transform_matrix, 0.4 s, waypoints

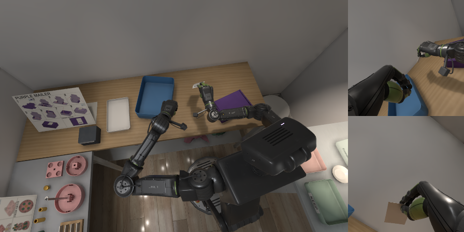R 576 -31 241, 88 -9 -46, 45 -6 89, 0, tips 15 39 124, 24 49 125, 6 49 125, -10 43 57, -22 41 51. L 445 189 300, 25 -18 -95, -78 55 -31, 0, tips 15 -41 124, 24 -50 125, 6 -50 125, -10 -41 60, -21 -41 55. Base. Camera 47 309 1130, 40 -12 -91, -35 -94 -3
right matrix: 0.112 0.453 0.884 0.576 0.994 -0.063 -0.094 -0.031 0.014 0.889 -0.457 0.241; gripper: 0.000; thumb: 0.015 0.039 0.124; index: 0.024 0.049 0.125; middle: 0.006 0.049 0.125; ring: -0.010 0.043 0.057; little: -0.022 0.041 0.051
left matrix: -0.580 -0.775 0.250 0.445 -0.815 0.551 -0.181 0.189 0.003 -0.309 -0.951 0.300; gripper: 0.000; thumb: 0.015 -0.041 0.124; index: 0.024 -0.050 0.125; middle: 0.006 -0.050 0.125; ring: -0.010 -0.041 0.060; little: -0.021 -0.041 0.055
base: 0.000 0.000 0.000

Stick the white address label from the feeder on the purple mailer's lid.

right matrix: -0.009 0.440 0.898 0.549 0.996 -0.071 0.045 -0.080 0.083 0.895 -0.438 0.236; thumb: 0.016 0.046 0.122; index: 0.023 0.046 0.124; middle: 0.006 0.046 0.124; ring: -0.010 0.043 0.056; little: -0.021 0.041 0.052
left matrix: -0.579 -0.776 0.250 0.453 -0.815 0.550 -0.181 0.127 0.003 -0.308 -0.951 0.279; thumb: 0.015 -0.044 0.123; index: 0.023 -0.048 0.124; middle: 0.006 -0.048 0.124; ring: -0.010 -0.042 0.060; little: -0.021 -0.040 0.055
